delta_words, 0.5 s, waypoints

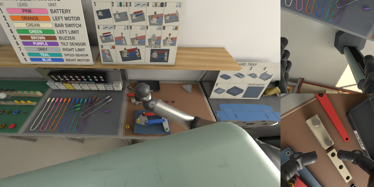R -6 596 369, -7 91 40, 45 -33 83, 31, tips 0 -25 129, 23 103 129, 0 23 131, -23 103 129. L -485 235 133, 0 100 0, 97 0 23, 126, tips 0 76 145, 23 -74 147, 0 -74 147, -23 -74 147. Base. Head -13 56. Camera 1498, 0 83 56, 100 0 0

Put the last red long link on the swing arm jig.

R left 84 down 61 away 60 tipnear 11 tipleft 1 close 1t500500500i500499500m500500500r500500500 L left 1 B500500500 E501500
